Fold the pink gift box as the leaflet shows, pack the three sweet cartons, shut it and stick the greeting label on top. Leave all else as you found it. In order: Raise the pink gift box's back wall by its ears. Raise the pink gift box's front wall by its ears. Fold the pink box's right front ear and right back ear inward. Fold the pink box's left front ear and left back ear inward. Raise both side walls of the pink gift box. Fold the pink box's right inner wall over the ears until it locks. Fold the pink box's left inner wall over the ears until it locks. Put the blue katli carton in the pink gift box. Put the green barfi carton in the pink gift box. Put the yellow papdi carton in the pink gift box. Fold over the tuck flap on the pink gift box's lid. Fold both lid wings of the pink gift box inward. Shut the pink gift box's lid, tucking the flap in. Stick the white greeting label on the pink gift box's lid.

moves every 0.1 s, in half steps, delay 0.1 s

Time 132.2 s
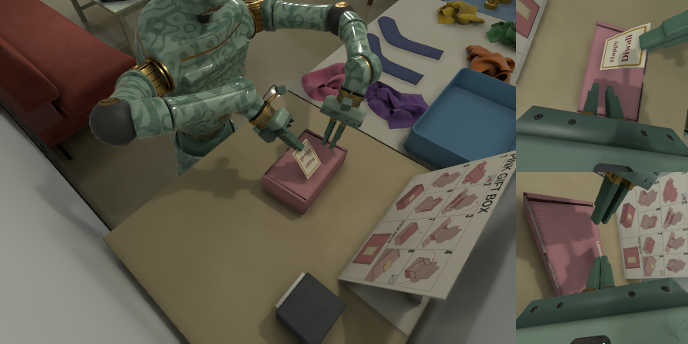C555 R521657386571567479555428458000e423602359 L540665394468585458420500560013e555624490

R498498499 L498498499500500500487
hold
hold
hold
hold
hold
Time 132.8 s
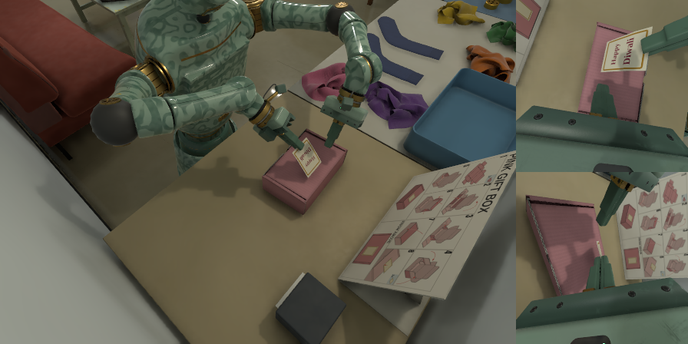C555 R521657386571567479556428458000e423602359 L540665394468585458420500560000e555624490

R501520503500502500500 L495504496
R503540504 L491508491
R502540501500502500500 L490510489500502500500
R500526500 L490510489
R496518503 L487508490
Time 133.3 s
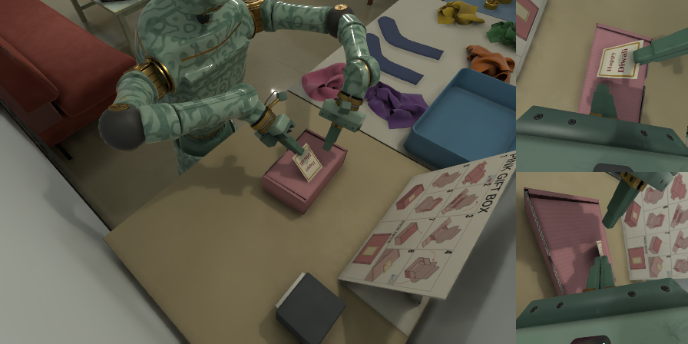C555 R521664386571567478555428457000e426605358 L539667392468585458420500561000e554625488

R493518506 L486510487
R489518508 L485512484
R487518509 L485514480500502500500
R487518509 L477514474
R489518508 L473518468
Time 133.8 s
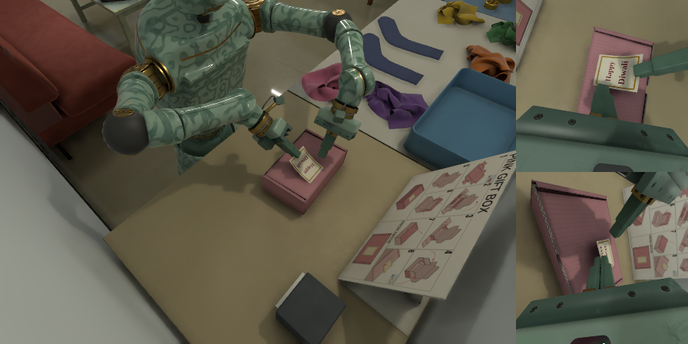C555 R519669388571567478555428457000e427608357 L535670388467585458421499561000e552626484

R492520507 L471520464
R493520506 L472520465
R494518504 L483522479
R494516504 L494526495
R496510505 L501518503
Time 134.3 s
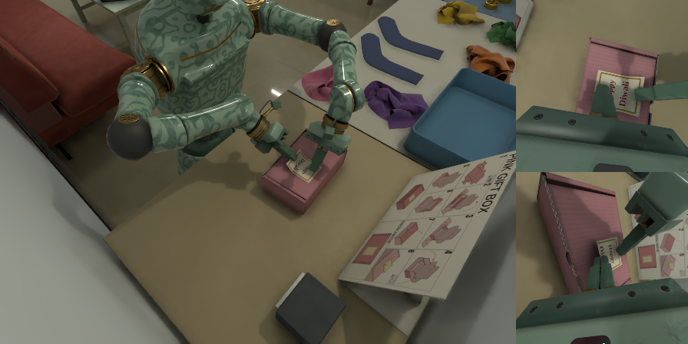C555 R517674389571567478555428457000e428611356 L529676380467585458421500561000e547630476

hold
hold
R500496500
R504494497499500502512
R504492497
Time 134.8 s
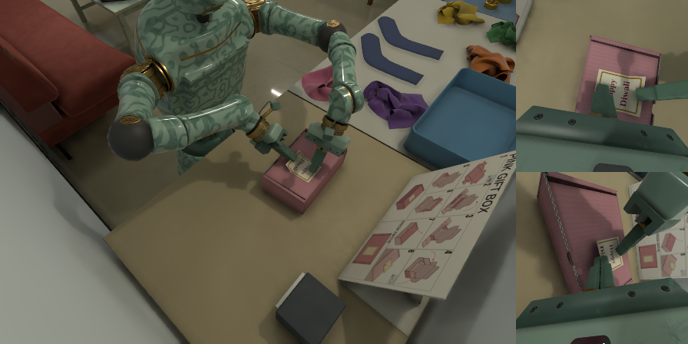C555 R517675389571567478555428457000e428612356 L529676380467584458421500561000e548631476

R504494497500500500500e502488505
Re499494502
R499498502
R486496516498500499500
R473492525
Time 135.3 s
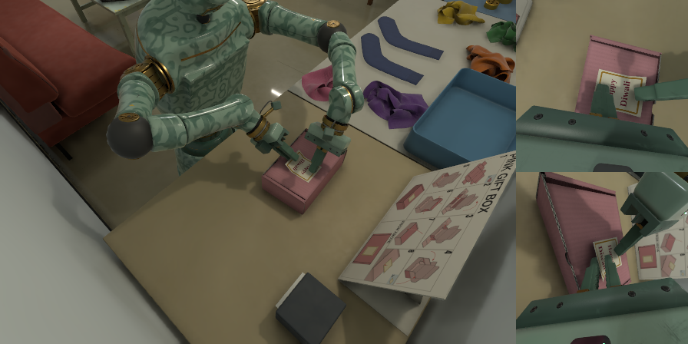C555 R518674389571567478555428457012e428611357 L529676380467584458421500561000e548631476

R452488499508500511500
R442490459518500524495
R444504432524500529500
R455522426522500528495e425512489
R476530451e465512495
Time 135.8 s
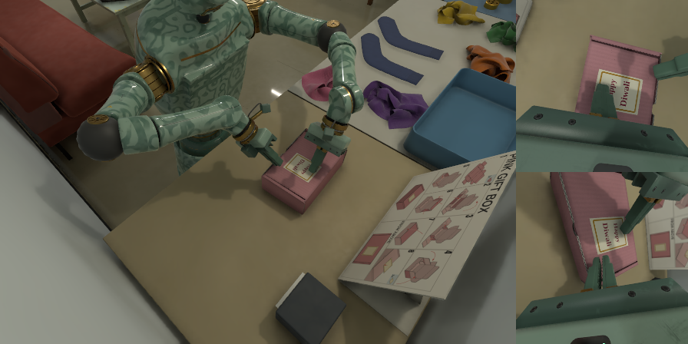C555 R505674382560579487565443450000e415610355 L529676380467584458421500561000e548631476

R496526485e499510497
R504516502e509502500
Re506498501
R503506504
hold
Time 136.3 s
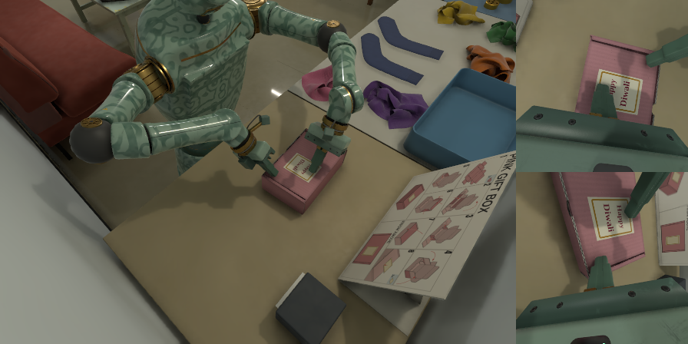C555 R503677378556582489567447448000e410611354 L529676380467584458421500561000e548631476

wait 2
L498504504
L489502510
L478502518
L469502523
L468502525
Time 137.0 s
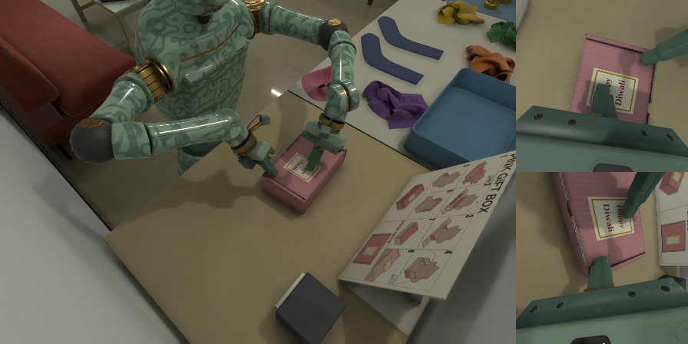C555 R503677378556582489567447448000e411611354 L527677383468585458421500561000e549631478

L468502525500500500500
L471500524
L469500523
L472500522
L472502522
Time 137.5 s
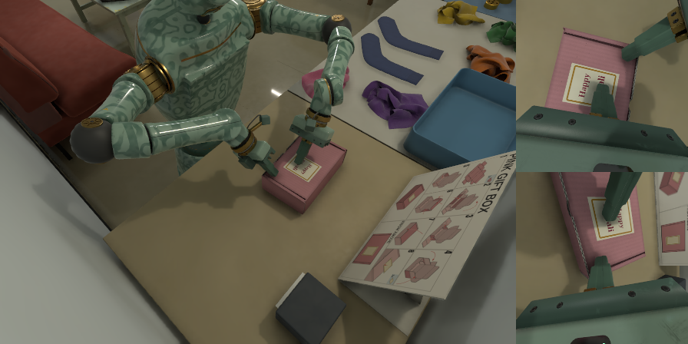C555 R503677378556582489567447448000e411611354 L519677389468585458421500561000e552630483

L473502520
L482502514
hold
hold
hold
R502476501 L506464507
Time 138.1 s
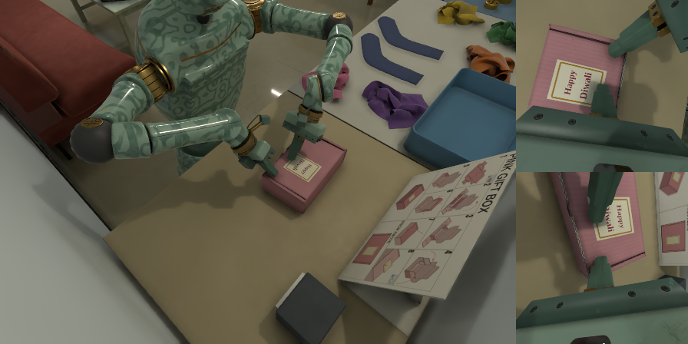C555 R503677378556582489567447448000e411611354 L514677392468585458421501561000e553629485

R496450498 L515428516499500502510
R476442489 L535420534496500505507
R454454476500500500513 L552436553493500506512
R446466468 L561448562493500506500
R445468467500500500526e424528502 L562446560493500506512
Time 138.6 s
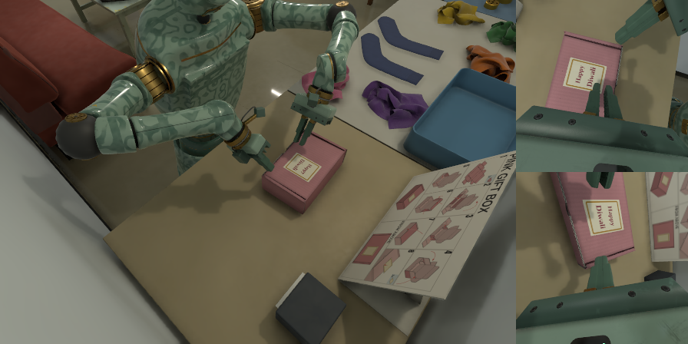C555 R499668376556582489567447448000e402609355 L521663399466583456421500561015e557624494

R445466467e428534503 L560446559493502506500
R446468468500500500512e434540504 L559446559493502506511
R446468468e437540508 L560446559493500506500
R448472469497500501512e446530512 L555450557494500504512
R466482482 L534470536
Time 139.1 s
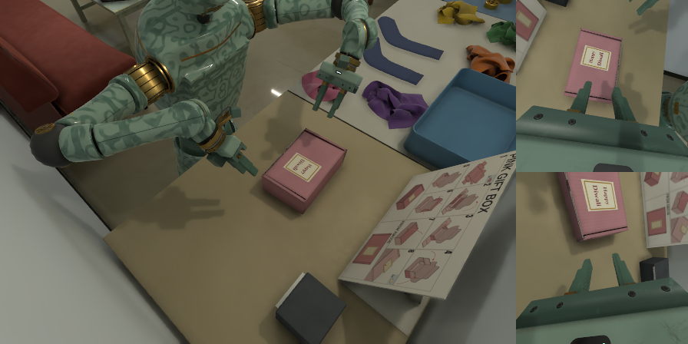C555 R485659367557582490567447448038e383618356 L537649414462578450421500561038e561622513

R487494494 L512488512
hold
hold
hold
hold
R498498499
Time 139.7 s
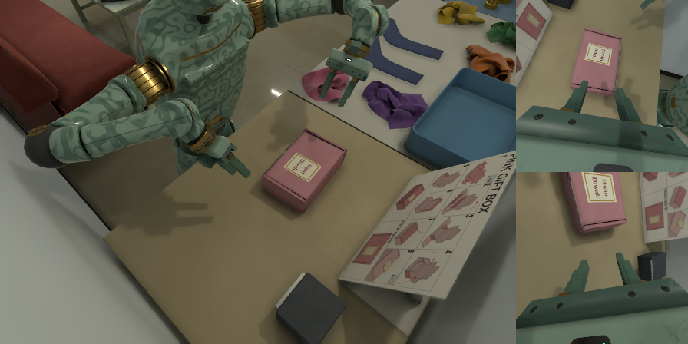C555 R481657365556582489567447449050e379620357 L542645419461577449421500561050e561621517

hold
hold
hold
hold
hold
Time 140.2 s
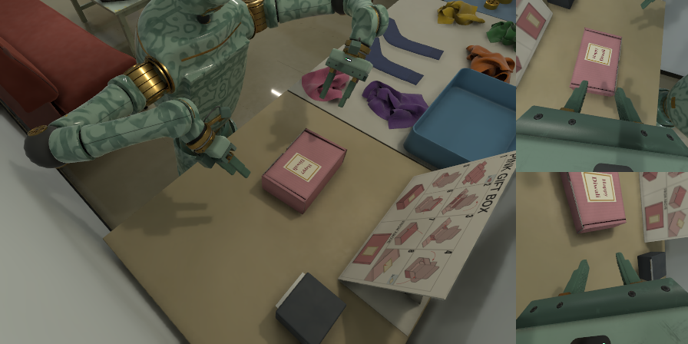C555 R481657365556582489567447449050e379620357 L542646418461577449421500561050e561621517

hold
hold
hold
hold
hold
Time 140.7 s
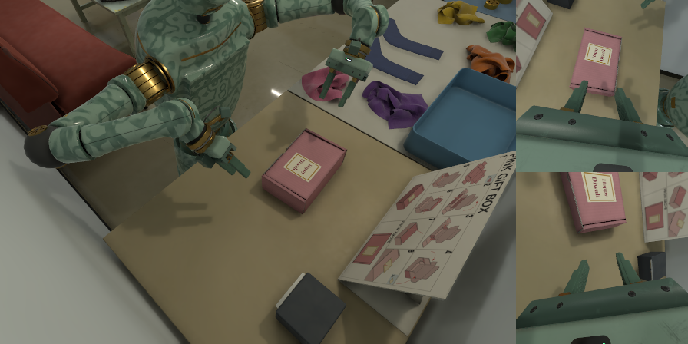C555 R481657365556582489567447449050e379620357 L542646418461577449421500561050e561621517

done
